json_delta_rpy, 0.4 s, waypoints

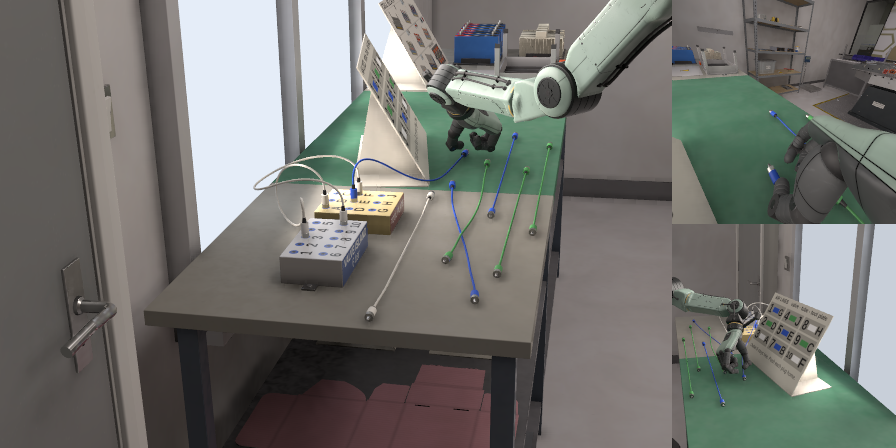R 506 -582 23, 28 -40 -88, -82 -57 0, 14, tips 22 33 128, 23 80 130, 8 53 89, -14 49 79. Base. Camera 274 1637 673, 23 -91 -35, -97 -23 -4

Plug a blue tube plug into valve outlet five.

{"arm": {"position": {"x": 9.0, "y": -13.1, "z": -26.9}, "rotation": {"roll": 0.1, "pitch": -0.1, "yaw": 0.0}, "thumb": {"thumb_x": 0.0, "thumb_y": -0.2, "thumb_z": 0.0}, "middle": {"middle_x": 0.0, "middle_y": 0.0, "middle_z": 0.1}, "ring": {"ring_x": 0.0, "ring_y": 0.2, "ring_z": -0.5}}}
